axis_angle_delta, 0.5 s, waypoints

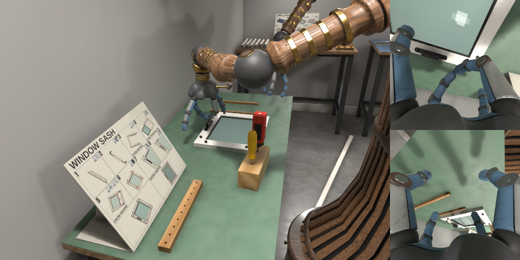R 442 -437 73, 20 28 -94, -17 95 25, 149, tips 0 -84 179, 85 0 179, 0 84 179, -84 0 179. L 704 -2 97, -1 0 -100, -83 55 1, 2, tips 0 11 162, 121 0 174, 0 -11 161, -121 0 174. Base. Camera 442 1147 653, 23 -86 -46, -97 -23 -6

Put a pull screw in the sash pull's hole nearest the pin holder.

right position: -0.1 0.1 0.0; rotation: 0.04 0.36 -0.93 0.8; gripper: 14.9; thumb: 0.0 0.0 0.0; index: 0.0 0.0 0.0; middle: 0.0 0.0 0.0; ring: 0.0 0.0 0.0
left position: 0.4 -4.1 -4.2; rotation: -0.18 -0.64 -0.75 1.2; gripper: 0.0; thumb: 0.0 -0.3 -0.2; index: 0.0 0.0 0.0; middle: 0.1 0.2 -0.1; ring: 0.0 0.0 0.0
base: 0.0 0.0 0.0
